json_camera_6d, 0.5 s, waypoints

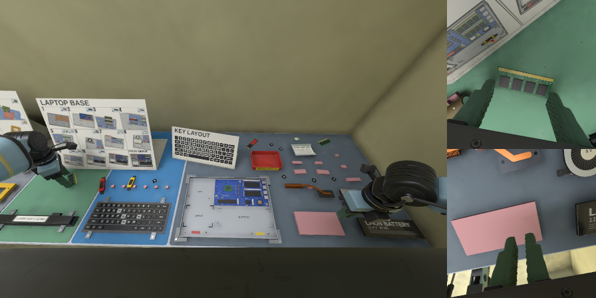R 381 202 471, 0 64 77, 100 2 -1, 12. L -657 123 630, -11 70 71, 64 59 -49, 65. Base. Head 0 50. Camera 584, 0 -64 -77
{"right": {"position": [0.381, 0.202, 0.471], "rotation": [0.021, -0.771, 0.637, 1.000, 0.017, -0.013], "gripper": 0.012}, "left": {"position": [-0.657, 0.123, 0.630], "rotation": [0.764, -0.395, 0.510, 0.636, 0.594, -0.492], "gripper": 0.065}, "base": [0.000, 0.000, 0.000], "head": [-0.001, 0.879]}

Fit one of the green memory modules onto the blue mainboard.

{"right": {"position": [0.381, 0.202, 0.471], "rotation": [0.022, -0.771, 0.636, 1.000, 0.017, -0.014], "gripper": 0.012}, "left": {"position": [-0.657, 0.127, 0.635], "rotation": [0.764, -0.395, 0.510, 0.636, 0.595, -0.491], "gripper": 0.065}, "base": [0.000, 0.000, 0.000], "head": [0.000, 0.878]}
